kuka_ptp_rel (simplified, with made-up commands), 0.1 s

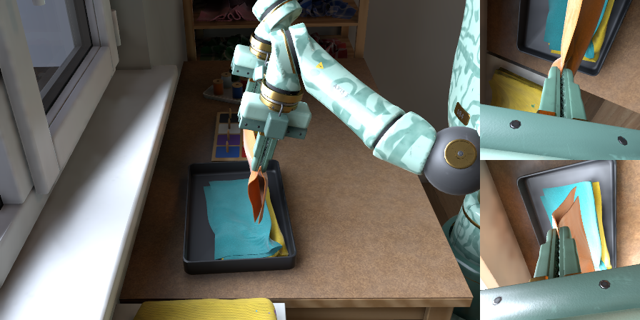R joints 101 20 -116 86 -118 71 -39, 552 -100 204, 27 0 -96, -96 0 -27, 2. L joints 55 15 -48 87 81 -127 1, 549 109 202, 25 0 -97, -97 0 -25, 3. Torso joints 395. Base. Camera 619 885 715, -4 -84 -54, -100 6 -3

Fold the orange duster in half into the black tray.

R: PTP_REL {A1 -0.61, A2 -0.67, A3 0.02, A4 -1.91, A5 -1.26, A6 -1.24, A7 0.59}
R: GRIP(0.0)
L: PTP_REL {A1 0.57, A2 -0.51, A3 0.00, A4 -2.31, A5 -2.96, A6 3.48, A7 -3.10}
L: GRIP(3.3)
